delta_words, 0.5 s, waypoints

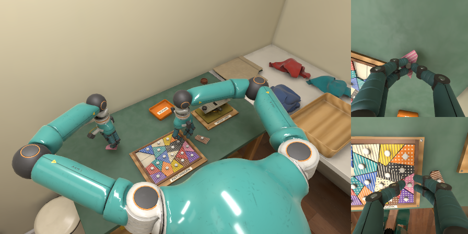R 30 809 635, 4 100 3, 80 -5 60, 16, tips 0 -17 145, 12 16 147, -12 16 146. L -290 810 601, 3 100 -3, -78 5 63, 4, tips 0 11 145, 12 -11 146, -12 -9 146. Base. Camera 882, -1 73 68, 100 1 0

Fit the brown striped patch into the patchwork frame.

R right 75 down 5 away 24 ccw 48 close 1t500500500i500499500m500500500 L right 123 down 9 near 28 cw 49 close 4t500495498i500504498m500502499 B500500500
